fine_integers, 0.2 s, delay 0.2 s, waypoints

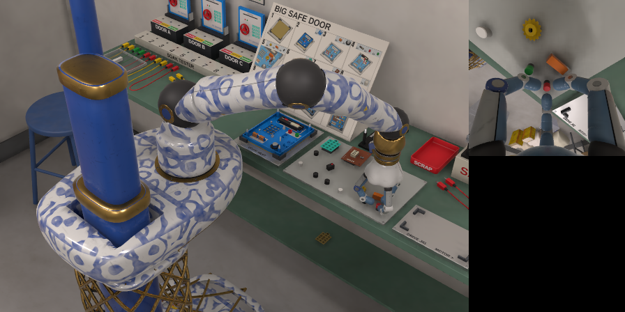R 354 -377 14, 0 0 -100, 34 -94 0, 22, tips 0 -19 133, 16 10 133, -16 9 133. Base. Camera -719 -900 1061, 57 54 -61, 68 -73 -2
35441,-37653,1371,30917,5490,-32,2160,0,-1855,13286,1647,965,13303,-1634,924,13279,0,0,0

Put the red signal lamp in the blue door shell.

35443,-37683,1368,30901,5495,-19,650,0,-1219,13315,819,475,13310,-868,472,13287,37,40,-2
